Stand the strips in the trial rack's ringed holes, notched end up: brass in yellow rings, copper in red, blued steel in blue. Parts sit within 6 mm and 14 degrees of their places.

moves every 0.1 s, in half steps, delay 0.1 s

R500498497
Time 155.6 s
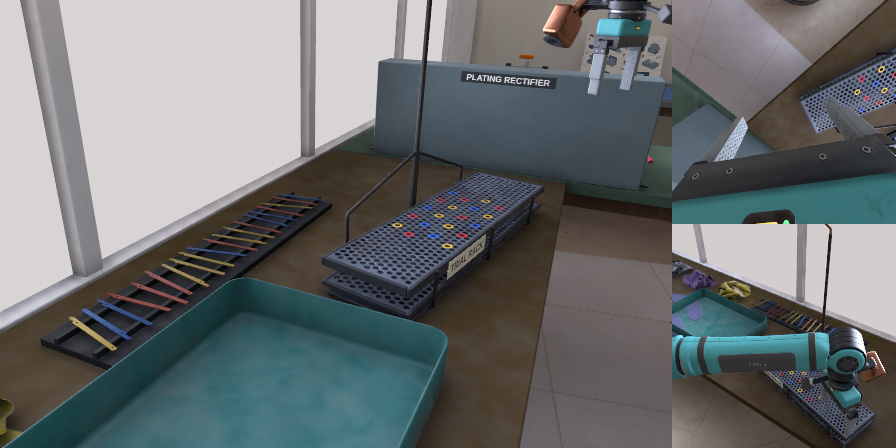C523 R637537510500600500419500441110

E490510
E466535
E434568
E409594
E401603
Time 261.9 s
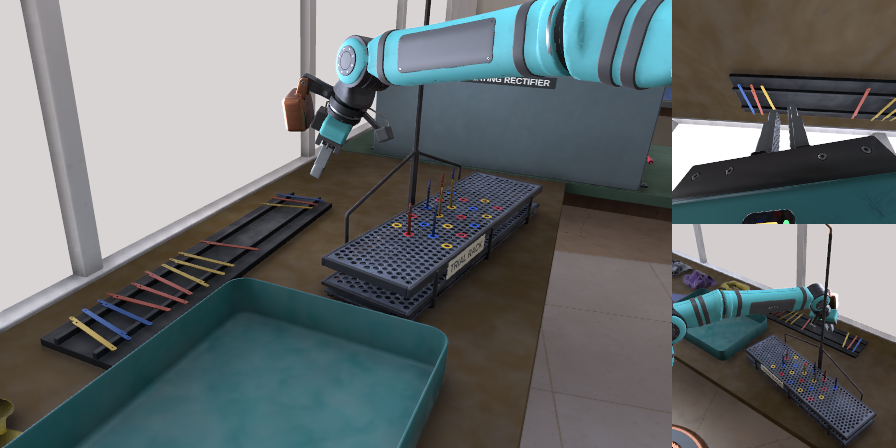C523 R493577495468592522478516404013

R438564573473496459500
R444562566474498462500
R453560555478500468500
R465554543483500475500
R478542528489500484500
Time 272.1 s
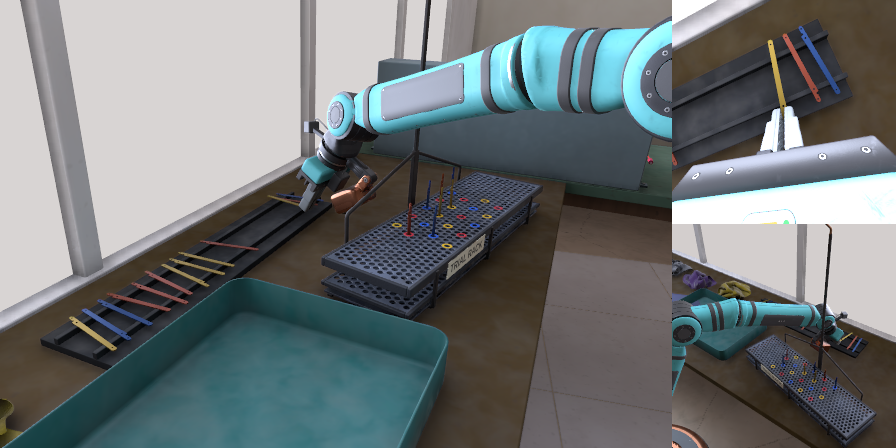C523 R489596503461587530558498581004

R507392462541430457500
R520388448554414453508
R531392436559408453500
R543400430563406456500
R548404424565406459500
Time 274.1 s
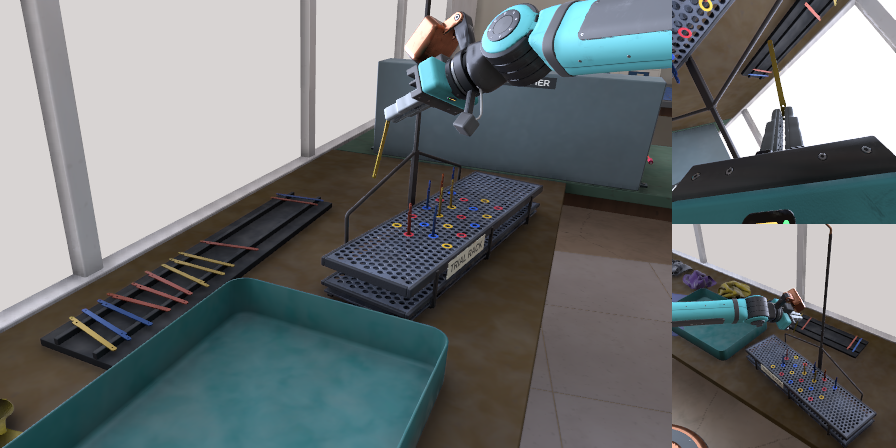C523 R526542465433552553428471437005

R525548492534476478500
R513564497519486486500
R506576498
R502576499
R502560499
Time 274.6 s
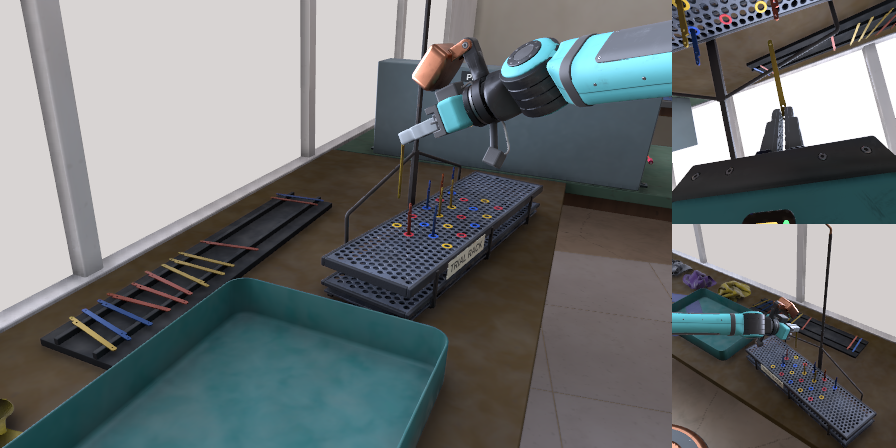C523 R531552463432550553438498421005

R502540499
hold
hold
hold
hold
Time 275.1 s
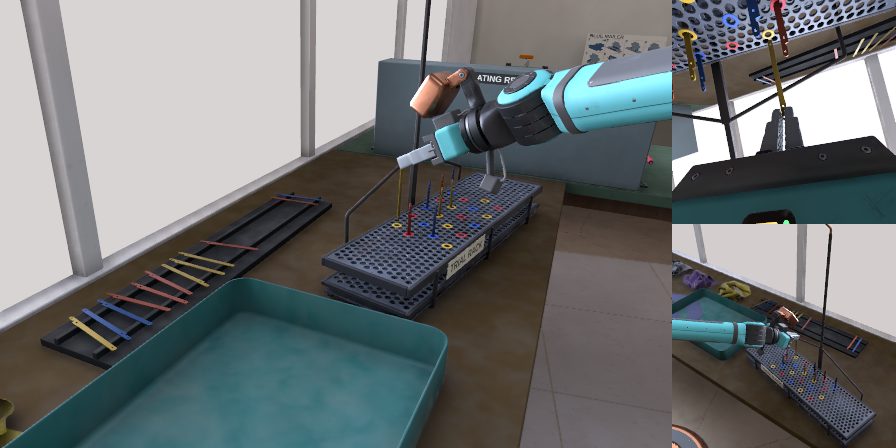C523 R531561464432551553438498421005

R499502498
R498508501
R498512501
R500516500
R502524499
R500534497
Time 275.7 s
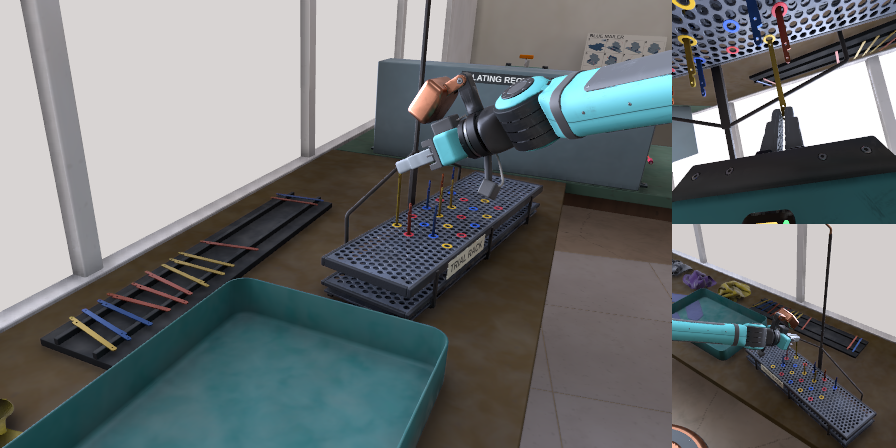C523 R531563464432551553438498421005

R500546497
R500552497
R502550499
R502544499
R502532499
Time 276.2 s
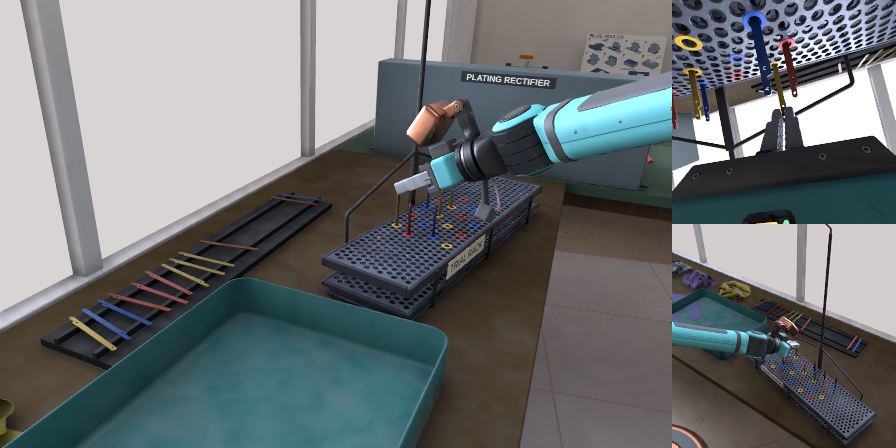C523 R531573464432550553438499421005

R502522499
R500512497
hold
R500500497
hold
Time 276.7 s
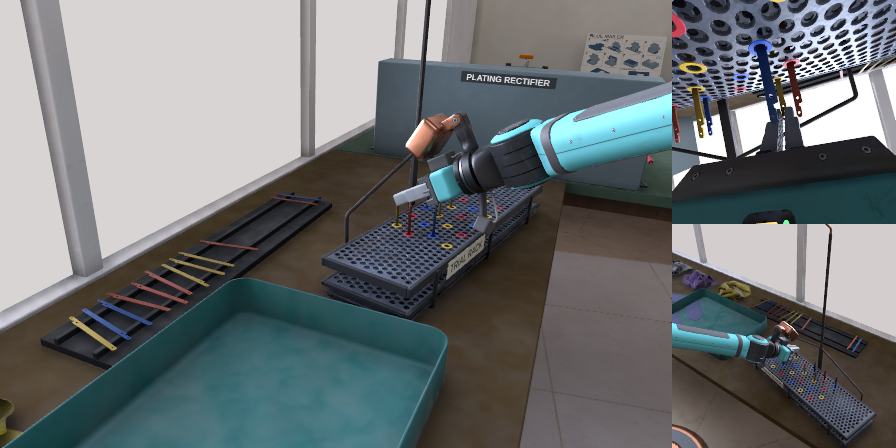C523 R531578464432551553438498421005

hold
hold
R502498499501500502510
R502498499501500502508
hold
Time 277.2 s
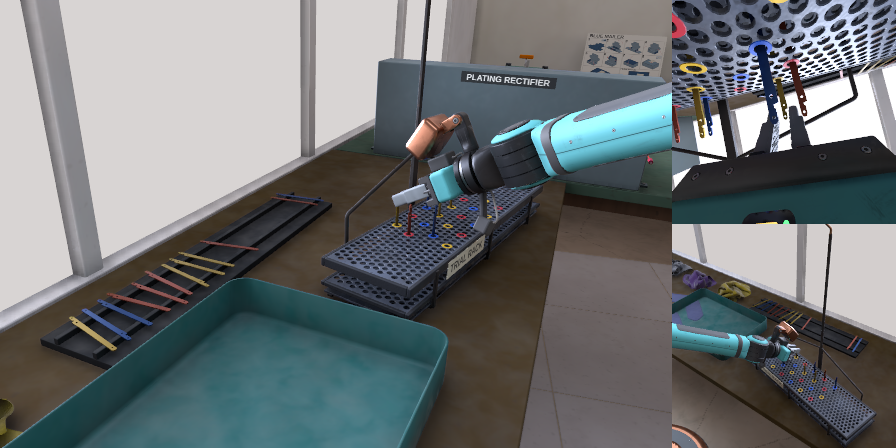C523 R531578464431550553438498421015

hold
hold
hold
hold
R500494497
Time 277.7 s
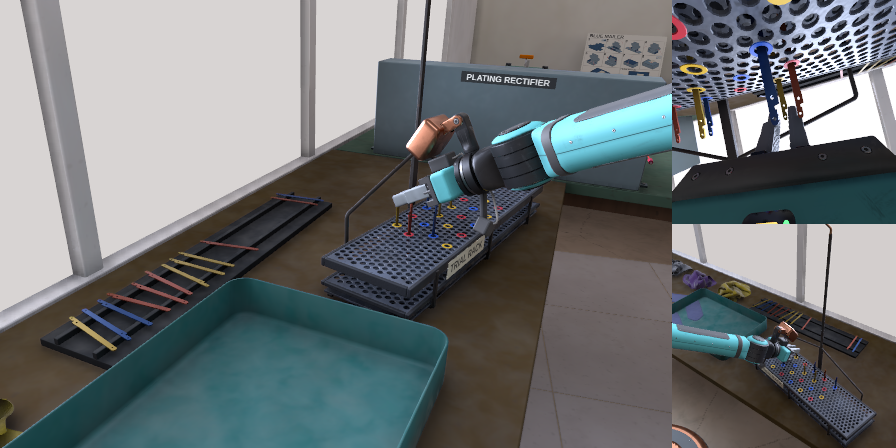C523 R531578464431550553438498421013

R500482497
R499468498
R488454497500496497500
R468448495501490492500
R431450490502482483500
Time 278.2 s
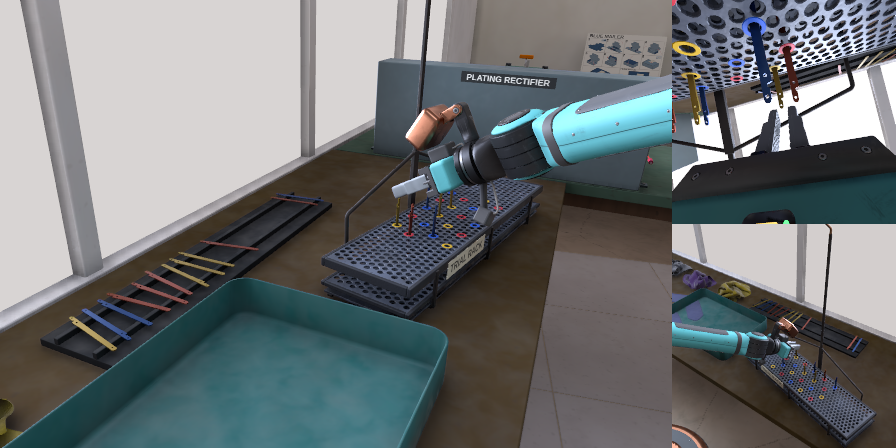C523 R530573464431550552439499421013

R397460490501474474500
R370482489496468466500
R357506493492468458500
R354528495486470452500
R357542497483474448500
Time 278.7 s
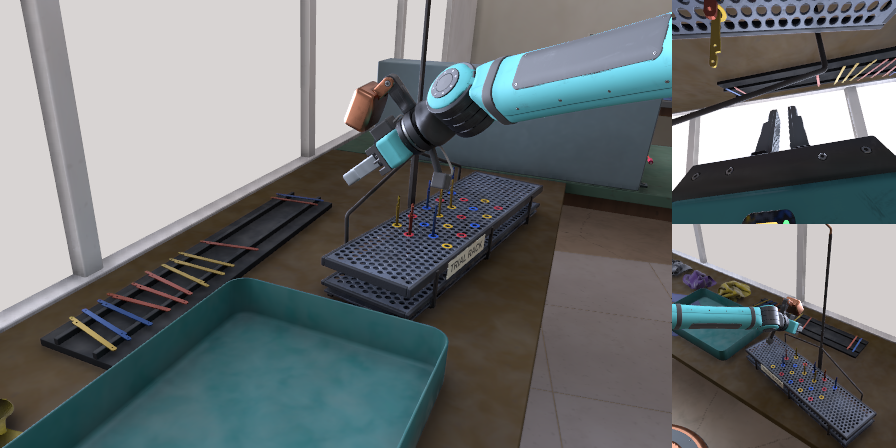C523 R506568462435567537457508410013

R361554499478480446500
R366562499476484445500
R370566499474490444500
R376568500473492443500
R385566501475496445500
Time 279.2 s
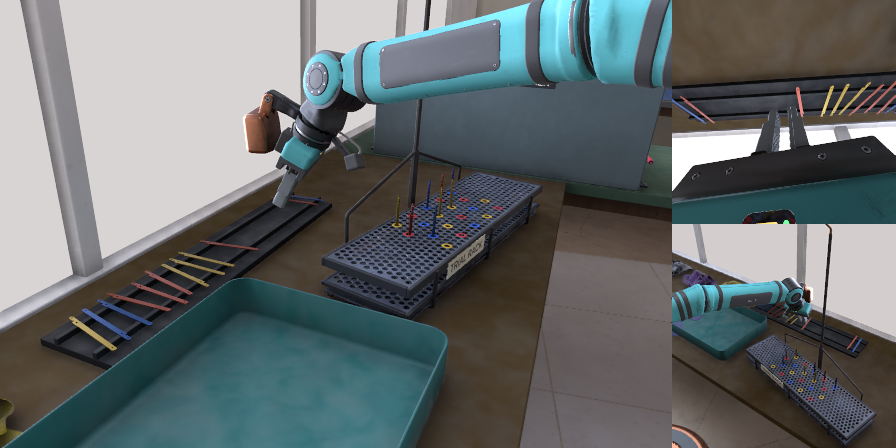C523 R477581462464592516472506404013

R399564502477498448500
R419558501482500457500
R440548499485502467500
R462534498490502478500
R479522499494502487500
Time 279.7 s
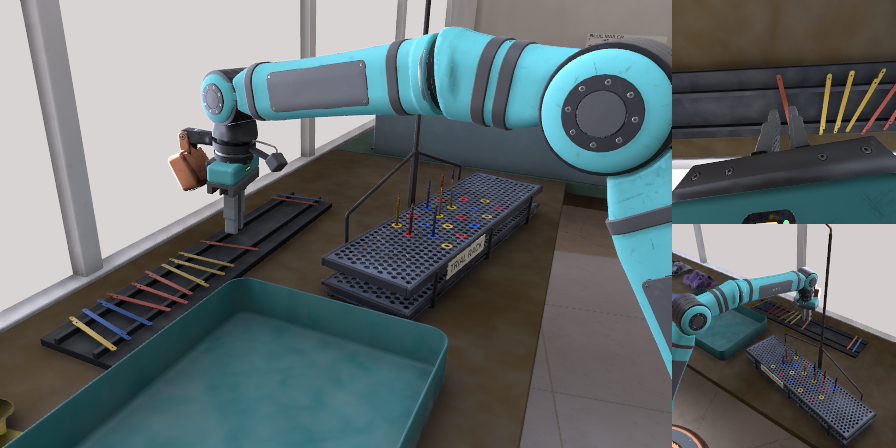C523 R458594462496600502474501403013

R492512500
hold
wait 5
R502498501
hold
hold
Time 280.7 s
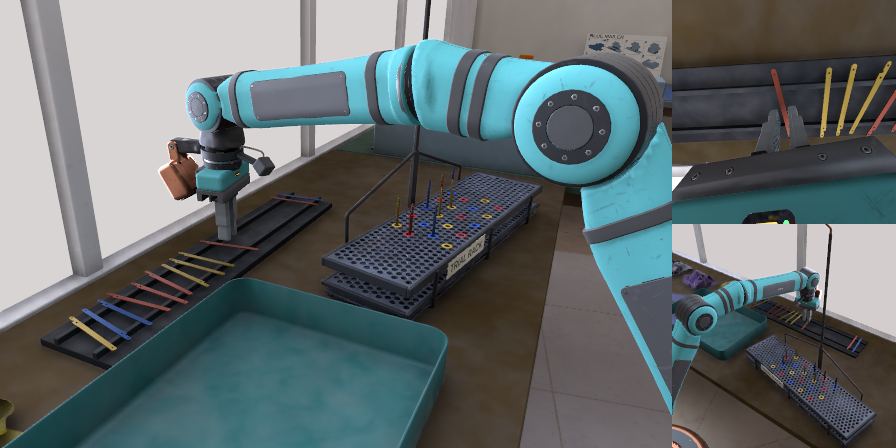C523 R456596462500600501474501404013

hold
R502510499
R502524499
R502532499
R502528499
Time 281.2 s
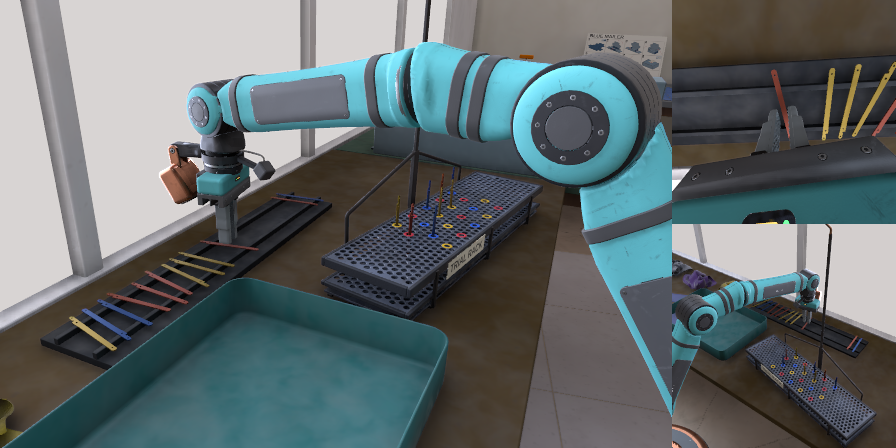C523 R456599463500600500474500404013

R502516499
hold
R502500499
hold
hold
R502496499500500500497
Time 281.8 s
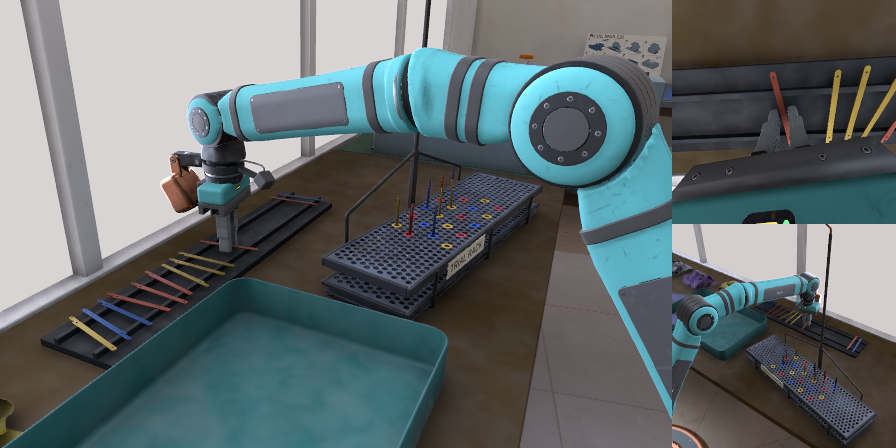C523 R456602463500600501474500404013

R502496499500500500496
hold
R502498499500500500497
hold
hold
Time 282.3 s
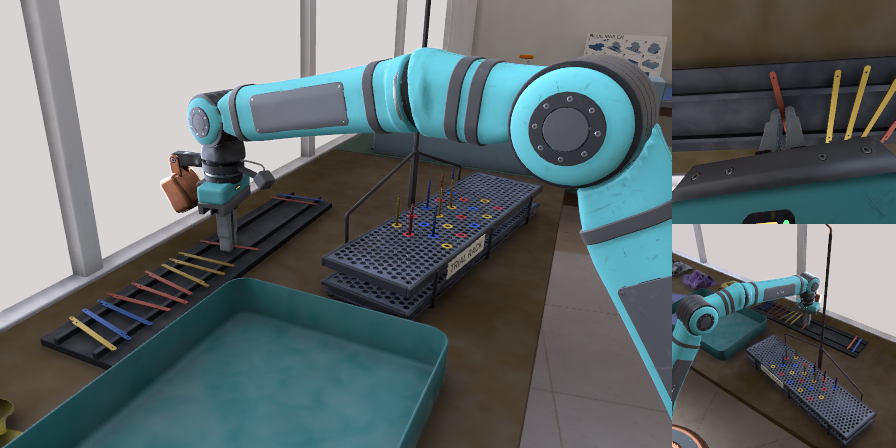C523 R456602463500600501474501404007

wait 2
R502488501500504500500
R504480501498512501500
R505476505500536500500
R507480510500562500500
R510488516500590500500
R511494519500610500500
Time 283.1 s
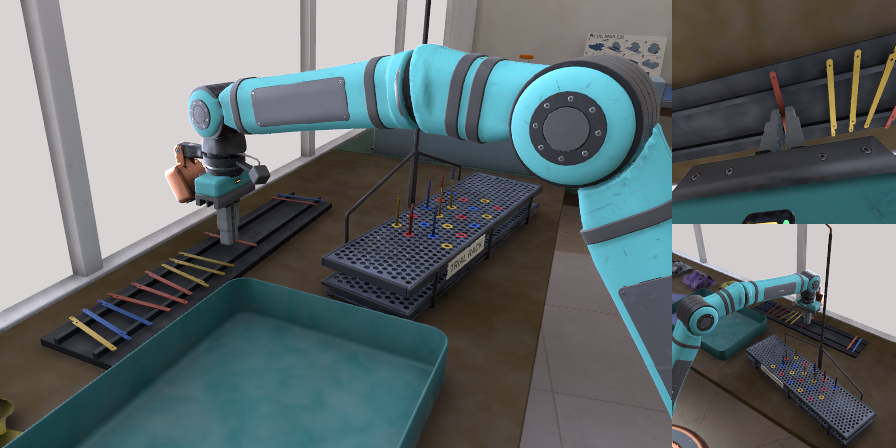C523 R457599464500600500452500412007

R512496518500620500500
R512496519500624500500
R513496520502626501500
R512496520502628501500
R513496520502628501500
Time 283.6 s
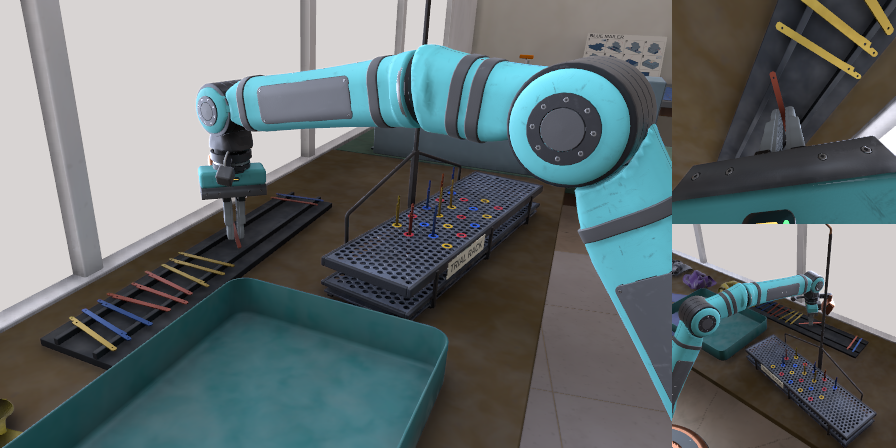C523 R459599468500600500402500481007

R512498519500626500500
R512498521500626500500
R512498520500626500500
R512496521500628500500
R513496520500626500500
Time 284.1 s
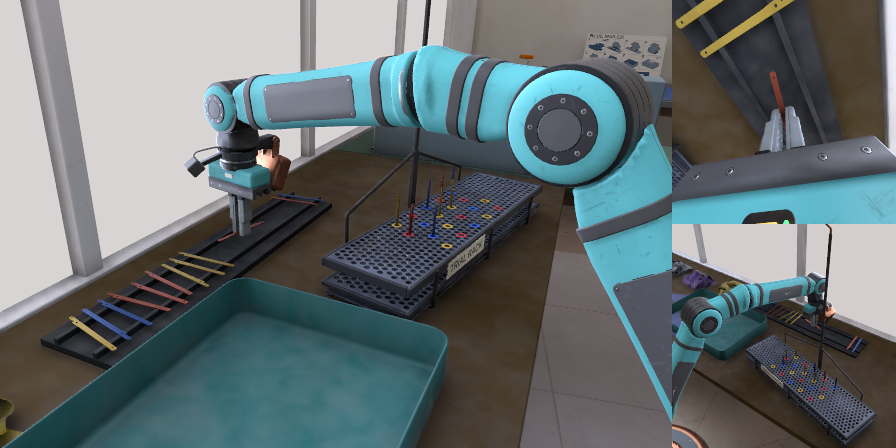C523 R461599472500600500426500567007

R512498519500620500500
R511500516500608500500
R508504512500588500500
R506508510500566500500
R506514505500540500500
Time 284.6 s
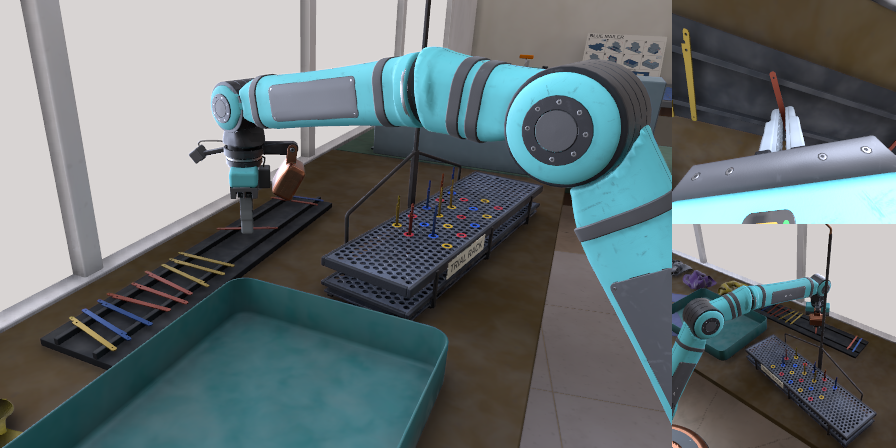C523 R463599476500600500496500600007

R504514502
R502510500
hold
hold
hold
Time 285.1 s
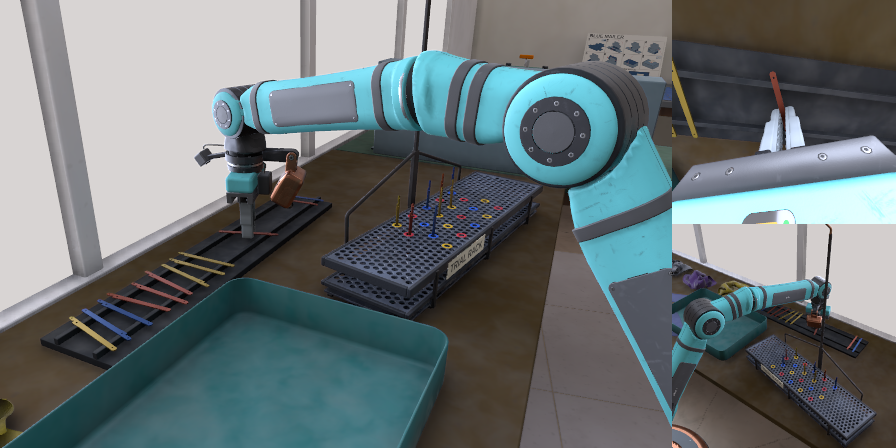C523 R463602477500600500508500600007

R502498500500500500507
hold
hold
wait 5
R502480498
R504466498500500504500
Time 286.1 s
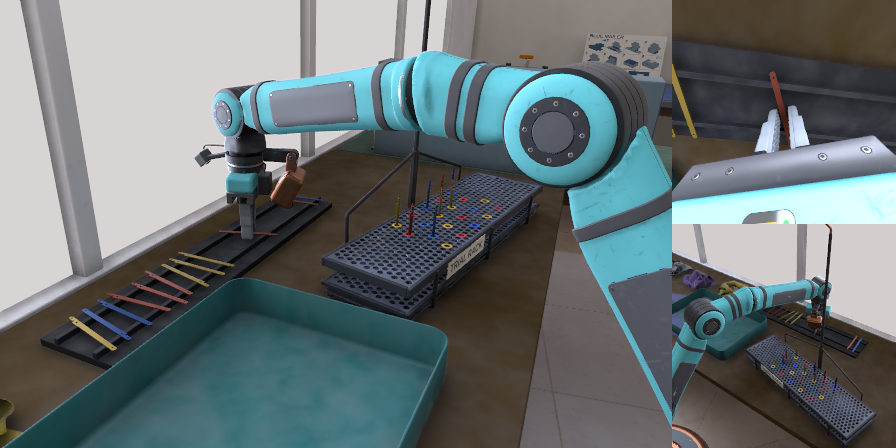C523 R463602477500600500508500600014

R514456497502500518500
R526460496503500536500
R540470495505500556500
R546480494506502568500
R548490494506502570500
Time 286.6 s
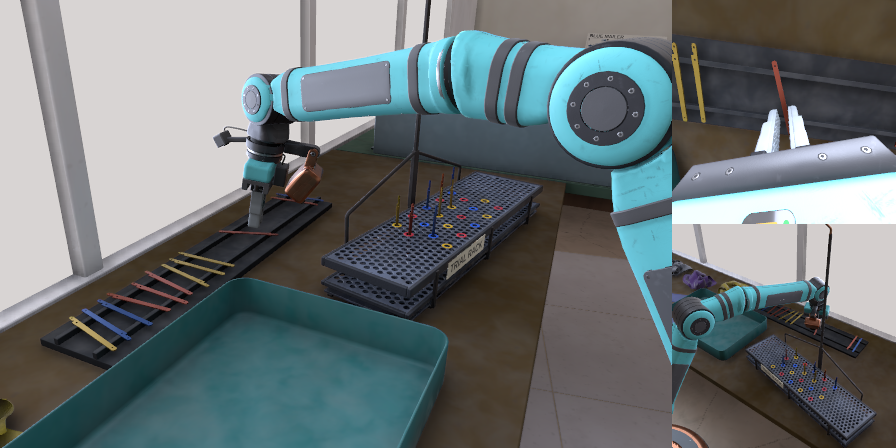C523 R467596476479598502508500600014

R544494494505502564500
R534496497506502548500
R524496500505502532500
R514496499
R508498499501500508500
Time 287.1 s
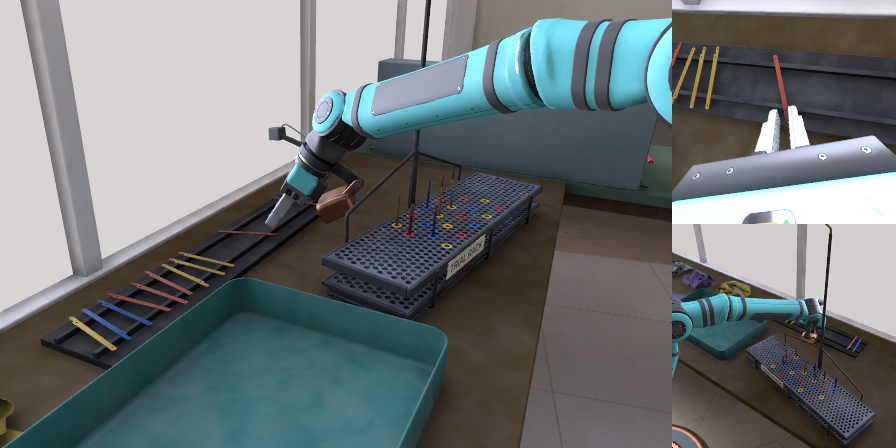C523 R474595475445583505509500600014

hold
hold
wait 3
R500496496
R498496496
hold
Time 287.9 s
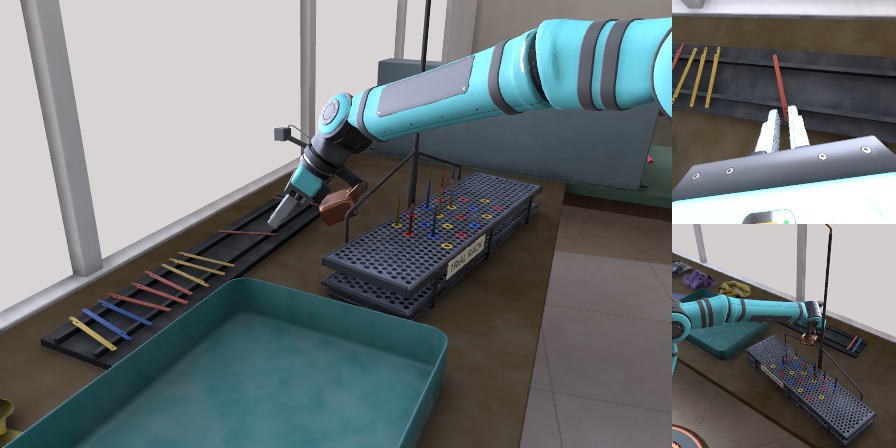C523 R475595475443582505509500600014

hold
hold
R502512498
R502526500
R500532500
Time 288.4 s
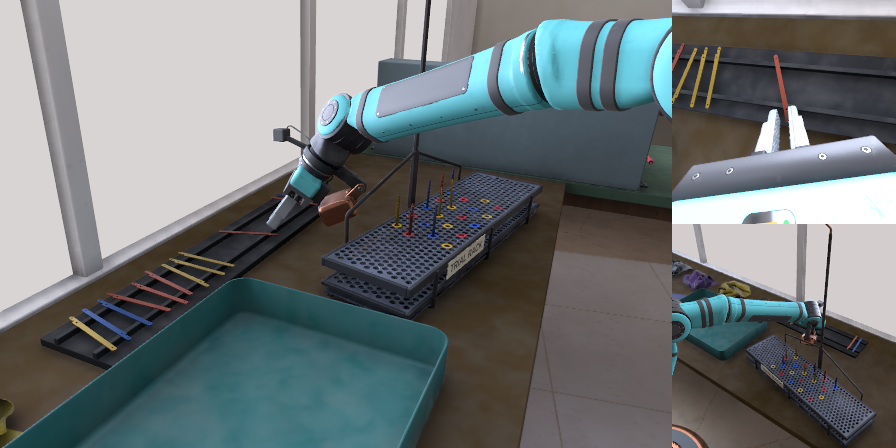C523 R475596475443582505509500600014

R500528500
R502518498
R502508498
hold
hold
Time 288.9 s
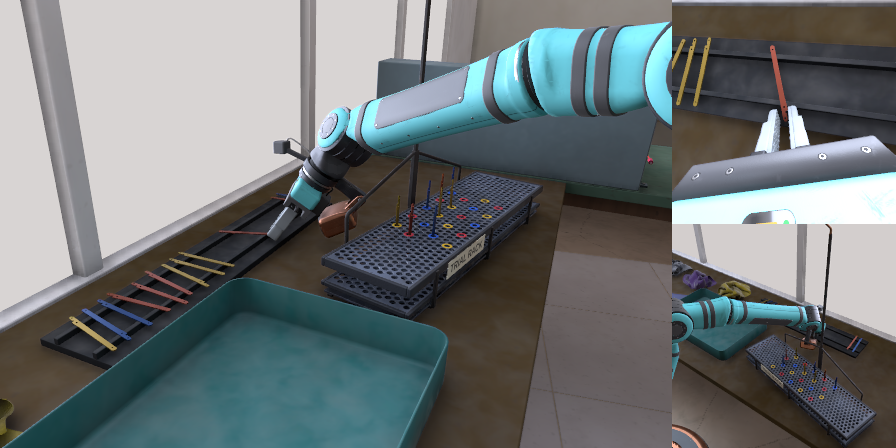C523 R475601475443582505509500600014

hold
hold
R500498498500498500497
R500498498500498500496
hold
R502496498500500500497
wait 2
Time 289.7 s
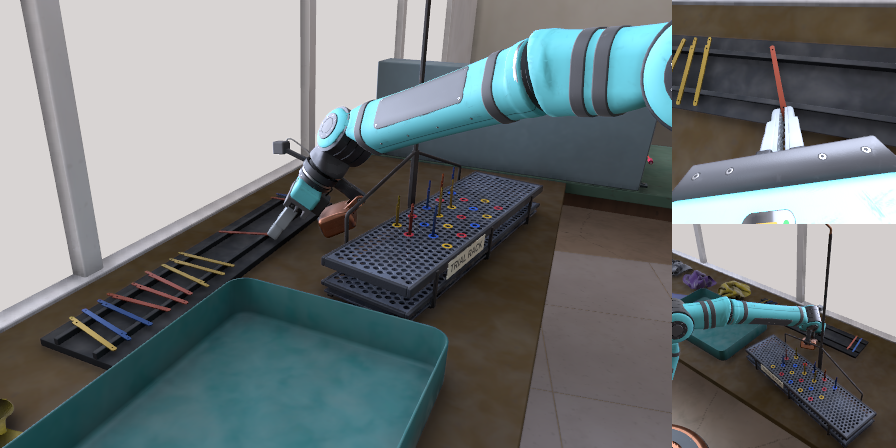C523 R474601475443582505508500600005

hold
hold
R500482500500500500496
R502468500502498500497
R504454498514484501500
R506446496528466502508
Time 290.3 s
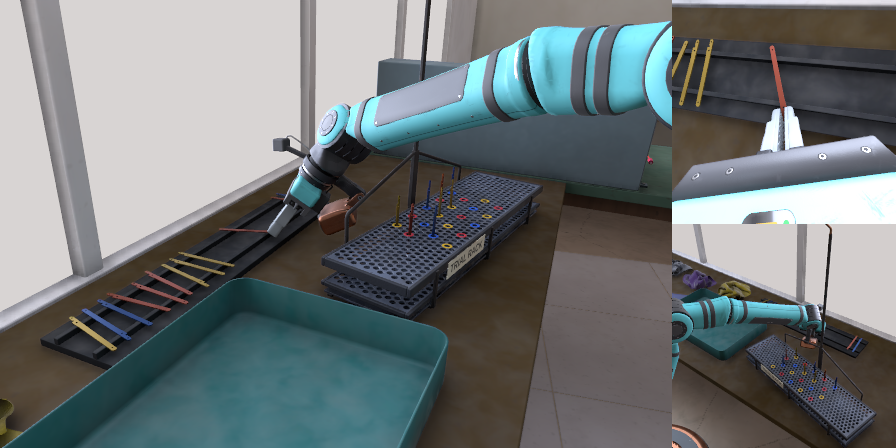C523 R475599475443582505508500600004

R512436493550440501500
R520426490568422500500
R535414485583412497508
R547406480593412498500
R565396473598416496500
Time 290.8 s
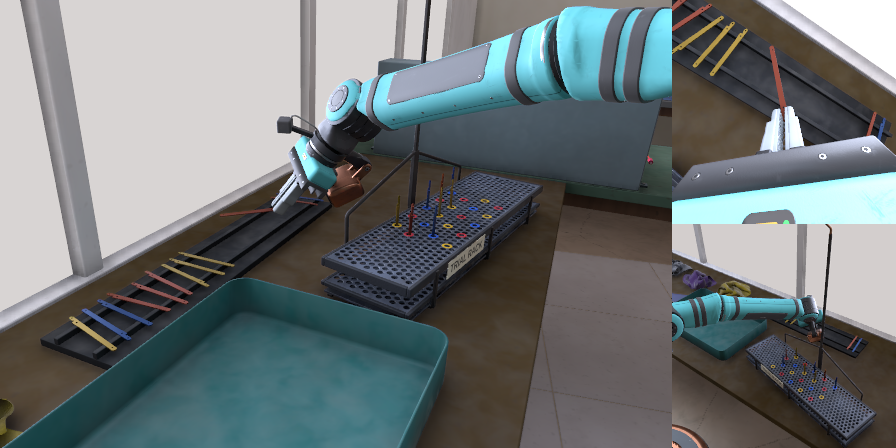C523 R478586474440579509467465588005

R581390470602420494500
R598384469603426491500
R611382469604432488500
R622386472599438485500
R630392479594444482500
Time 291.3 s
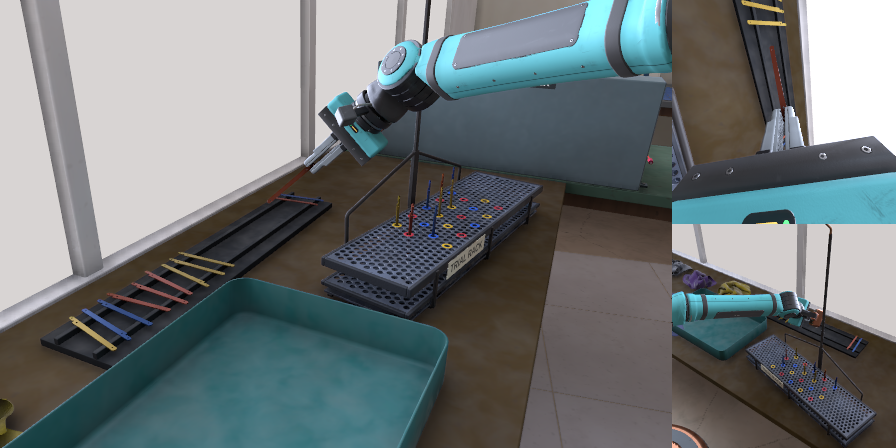C523 R495563468433569528432428514005

R640404491587446479500
R647418505583448473500
R643444522581450466500
R631470532577454459500
R604498536570462456500
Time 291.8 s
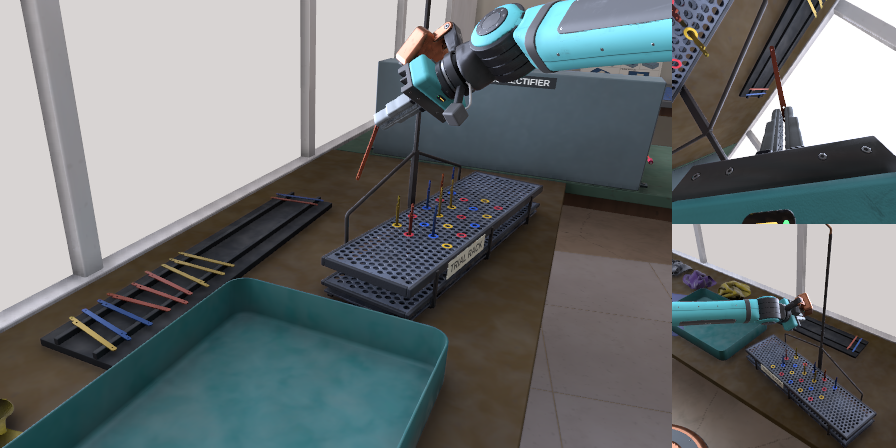C523 R524544467429558541431454445005

R577518535558472459500
R549540526539482472500
R527556513523490483500
R512572506
R503578500
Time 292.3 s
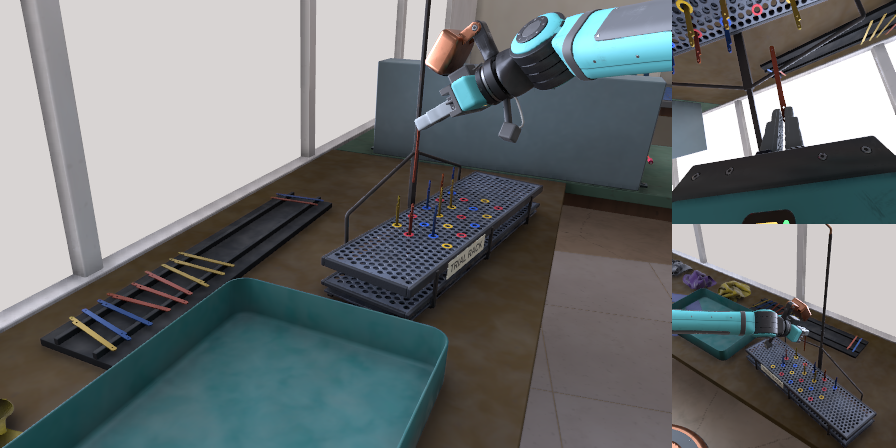C523 R540548474434557549438496422005

R500564497502500499500
R500544497
hold
R500508497
hold
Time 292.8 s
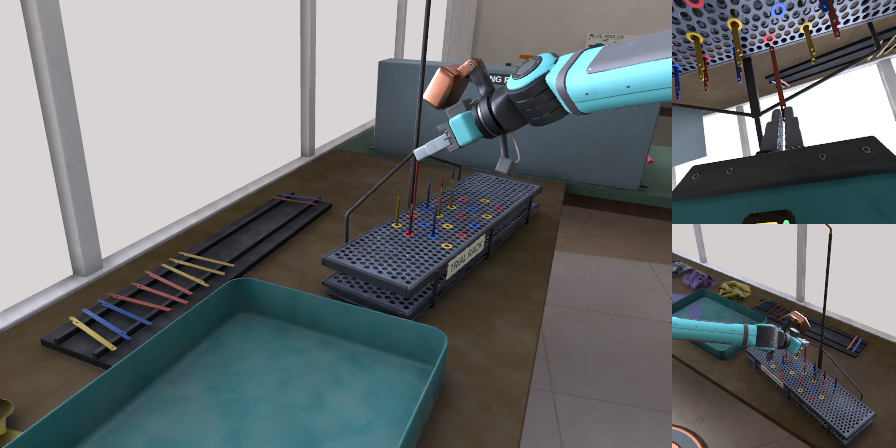C523 R540561474435557550438499421005

hold
hold
R500502500
R500508500
R500512500
R500516500
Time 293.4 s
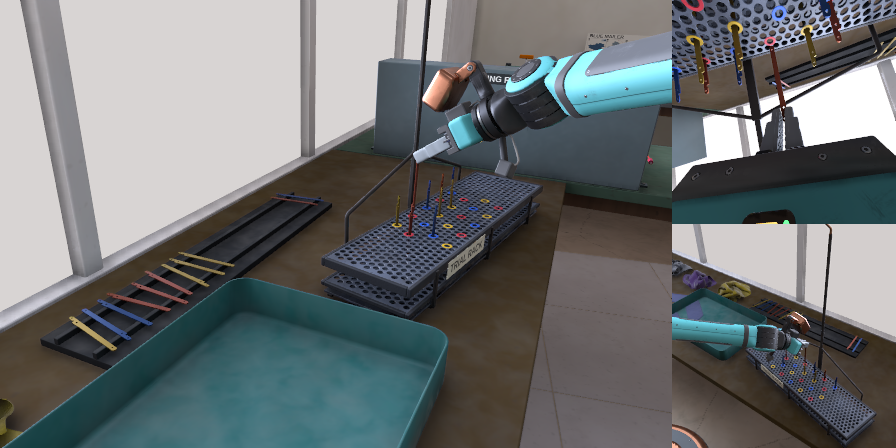C523 R540562474435557550438498421005

R502524499
R502534499
R500544497
R500552497
R500550497
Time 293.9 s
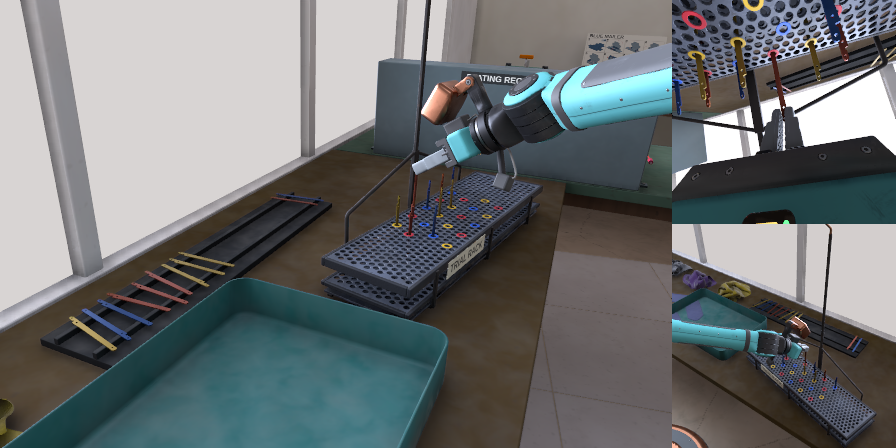C523 R540568475435557550438498421005

R500544497
R500532497
R502522499
R502512499
hold
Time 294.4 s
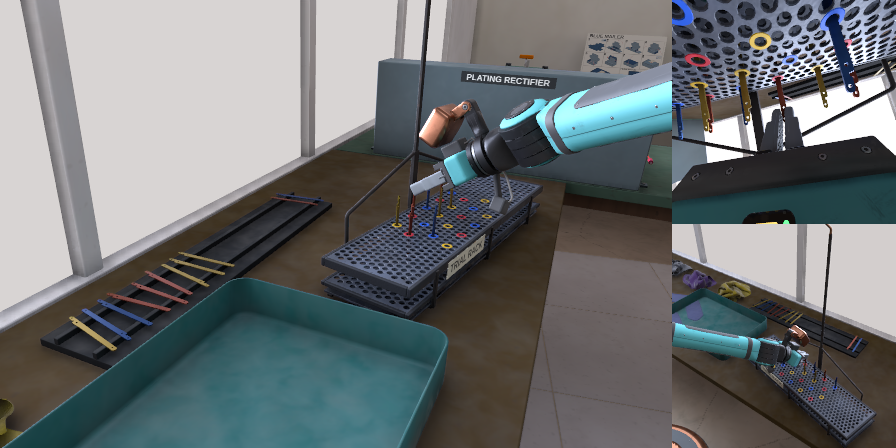C523 R540577475435557550438498421005

hold
hold
R500498497500500500510
R500498497500500500508
hold
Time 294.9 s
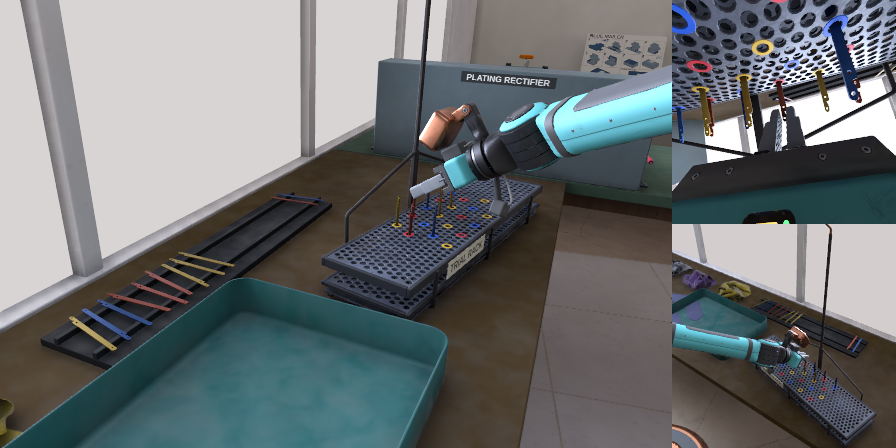C523 R540578475435557550438498421015

hold
hold
hold
hold
R500480497
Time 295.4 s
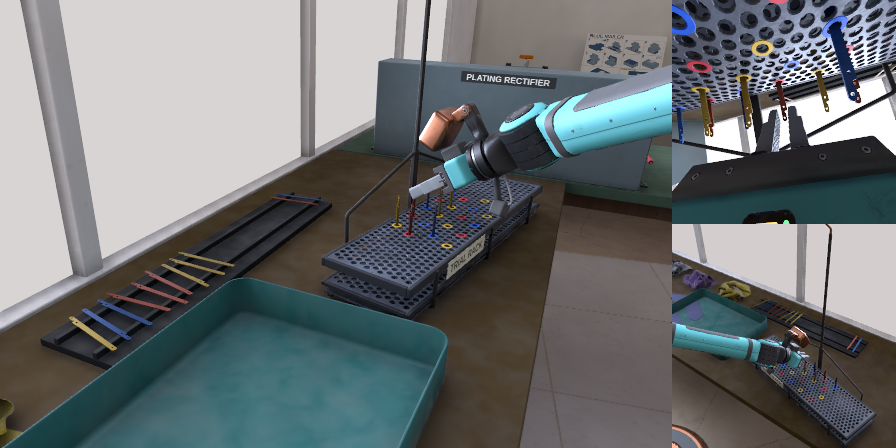C523 R540578474435557550438498421013

R498462497
R484442490500496500500
R464432480500492497500
R426430464499484493500
R391438449499478488500
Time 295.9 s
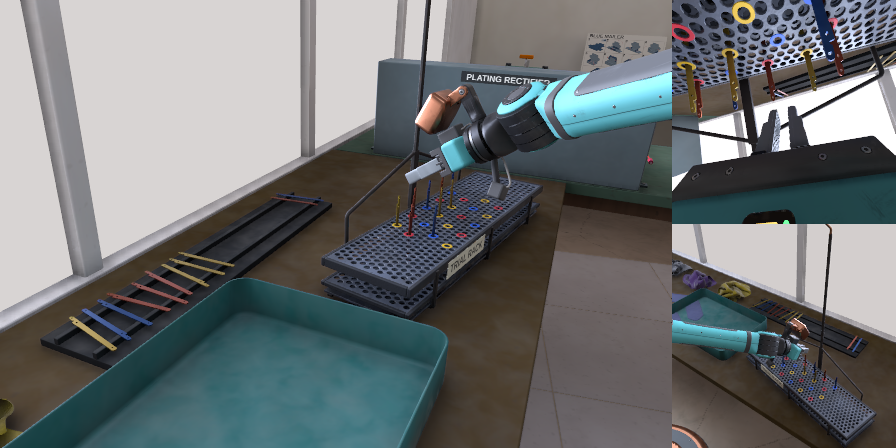C523 R536569473434558548441499420013

R362462442494474482500
R347486441489474476500
R343512444486478469500
R344530448483482466500
R347544449481486463500
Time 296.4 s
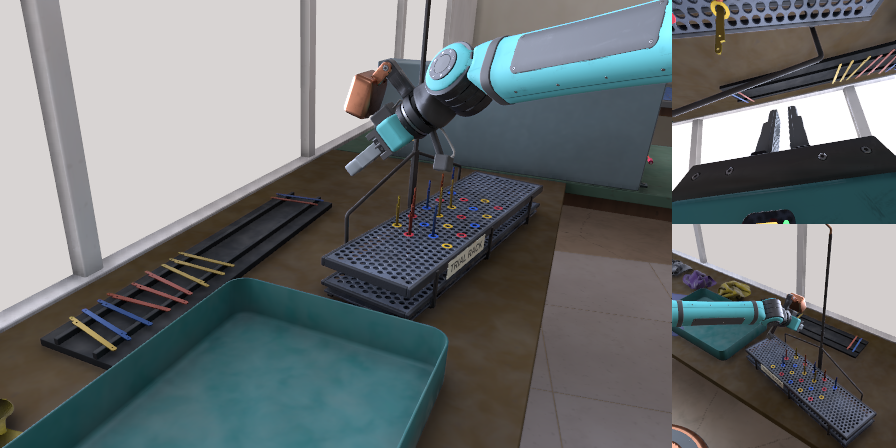C523 R507565462438571533455502411013

R349552451478488460500
R353558454476492458500
R355562455476496456500
R357566457476500454500
R360568457477502451500
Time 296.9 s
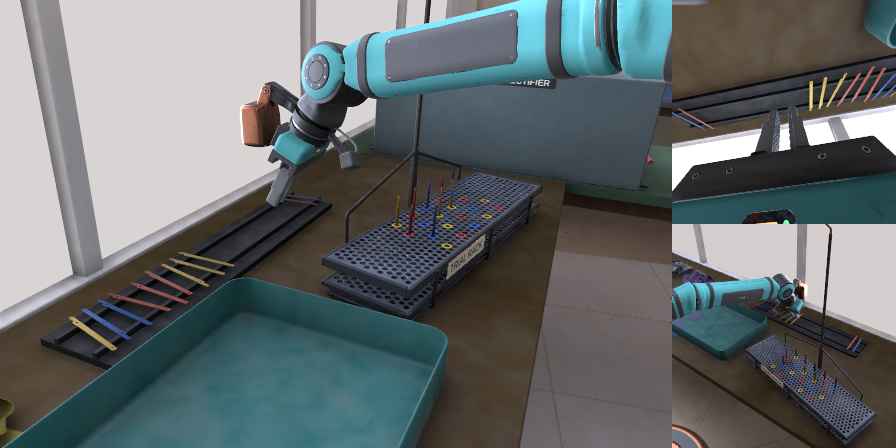C523 R475577452461591516461500408013

R368570460478504453500
R379568463481506456500
R401562469484506463500
R426552476489506470500
R453538484491504480500
